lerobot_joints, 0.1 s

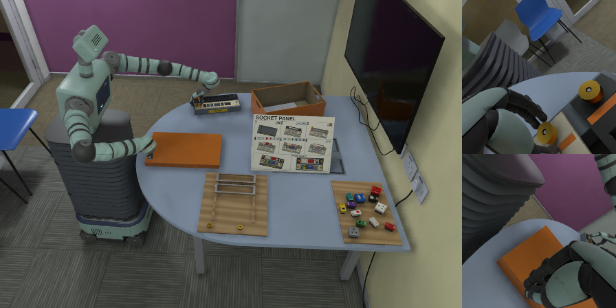R joints 74 85 -81 119 138 -56 -54, 379 -220 131, 0 0 -100, -17 99 0, 0, tips 13 35 104, 20 41 105, 5 41 105. L joints 73 41 -64 29 152 -144 -103, 531 353 60, 0 0 -100, 96 30 0, 33, tips 13 -17 104, 20 -62 105, 5 -62 105. Torso joints 218. Base. Camera 874 -1530 1419, -5 73 -68, 100 8 2
{"right_j1.pos": 73.9, "right_j2.pos": 85.4, "right_j3.pos": -81.4, "right_j4.pos": 119.4, "right_j5.pos": 137.8, "right_j6.pos": -56.1, "right_j7.pos": -53.9, "right_grip.pos": 0, "right_thumb_x.pos": 12.6, "right_thumb_y.pos": 34.9, "right_thumb_z.pos": 103.9, "right_index_x.pos": 19.7, "right_index_y.pos": 41.4, "right_index_z.pos": 105.1, "right_middle_x.pos": 5.0, "right_middle_y.pos": 41.3, "right_middle_z.pos": 104.7, "left_j1.pos": 73.5, "left_j2.pos": 40.6, "left_j3.pos": -63.9, "left_j4.pos": 28.7, "left_j5.pos": 152.2, "left_j6.pos": -144.5, "left_j7.pos": -103.3, "left_grip.pos": 41, "left_thumb_x.pos": 13.0, "left_thumb_y.pos": -16.7, "left_thumb_z.pos": 104.2, "left_index_x.pos": 19.6, "left_index_y.pos": -62.4, "left_index_z.pos": 105.0, "left_middle_x.pos": 5.0, "left_middle_y.pos": -62.4, "left_middle_z.pos": 104.9, "t1.pos": 218.0, "forward.pos": 0.0, "left.pos": 0.0, "turn_left.pos": 0.0}

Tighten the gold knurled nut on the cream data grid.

{"right_j1.pos": 73.9, "right_j2.pos": 85.4, "right_j3.pos": -81.4, "right_j4.pos": 119.4, "right_j5.pos": 137.8, "right_j6.pos": -56.1, "right_j7.pos": -54.0, "right_grip.pos": 0, "right_thumb_x.pos": 12.8, "right_thumb_y.pos": 38.0, "right_thumb_z.pos": 102.8, "right_index_x.pos": 19.1, "right_index_y.pos": 39.3, "right_index_z.pos": 104.3, "right_middle_x.pos": 5.6, "right_middle_y.pos": 39.9, "right_middle_z.pos": 103.9, "left_j1.pos": 72.3, "left_j2.pos": 42.5, "left_j3.pos": -62.5, "left_j4.pos": 29.1, "left_j5.pos": 154.1, "left_j6.pos": -140.1, "left_j7.pos": -96.9, "left_grip.pos": 34, "left_thumb_x.pos": 13.0, "left_thumb_y.pos": -20.7, "left_thumb_z.pos": 104.2, "left_index_x.pos": 19.6, "left_index_y.pos": -58.4, "left_index_z.pos": 105.0, "left_middle_x.pos": 5.0, "left_middle_y.pos": -58.4, "left_middle_z.pos": 104.9, "t1.pos": 218.0, "forward.pos": 0.0, "left.pos": 0.0, "turn_left.pos": 0.0}
